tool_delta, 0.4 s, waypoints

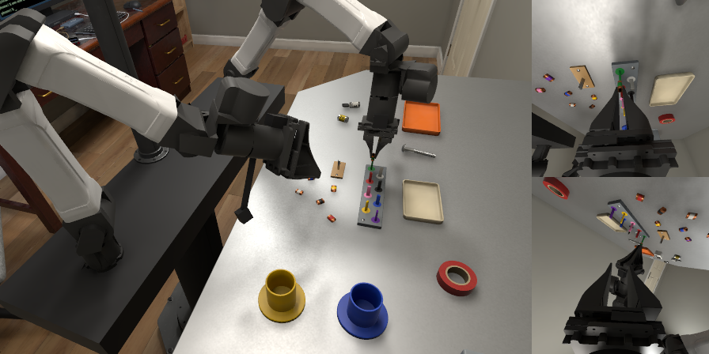R 57 436 501, 84 43 32, -47 29 83, 28. L 225 528 664, -9 95 -31, 96 0 -29, 7. Camera 1389, -4 66 75, 100 6 0

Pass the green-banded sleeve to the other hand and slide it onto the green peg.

R500500500500500500500 L501498501500500500495
